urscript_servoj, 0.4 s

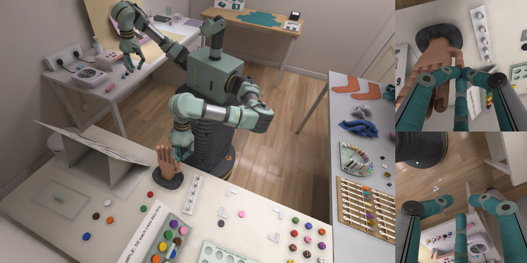R joints 149 45 -114 104 -91 125 -128, 375 -251 322, 0 1 -100, 74 -67 -1, 28, tips 0 -22 147, 19 11 147, -19 11 146. L joints 111 37 -92 87 -126 123 131, 560 236 199, 15 7 -99, -55 83 -2, 2, tips 0 8 146, 8 -4 146, -8 -4 146. Torso joints 214. Base. Camera 891 552 844, -55 -40 -73, -63 77 6
servoj([2.5939, 0.7924, -1.9893, 1.8181, -1.5917, 2.1843, -2.2286]) # right
rq_move(205) # right
set_thumb([0.000, -0.022, 0.147]) # right
set_index([0.019, 0.011, 0.147]) # right
set_middle([-0.019, 0.011, 0.146]) # right
servoj([1.9382, 0.6477, -1.5996, 1.5200, -2.1957, 2.1526, 2.2803]) # left
rq_move(252) # left
set_thumb([0.000, 0.008, 0.146]) # left
set_index([0.008, -0.004, 0.146]) # left
set_middle([-0.008, -0.004, 0.146]) # left
set_torso([0.214])
set_base([0.000, 0.000, 0.0000])

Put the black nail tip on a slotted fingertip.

servoj([1.9332, 0.6492, -1.5981, 1.5234, -2.1973, 2.1488, 2.2845]) # left
rq_move(255) # left
set_thumb([0.000, 0.007, 0.146]) # left
set_index([0.007, -0.004, 0.146]) # left
set_middle([-0.007, -0.004, 0.146]) # left
set_base([0.000, 0.000, 0.0001])
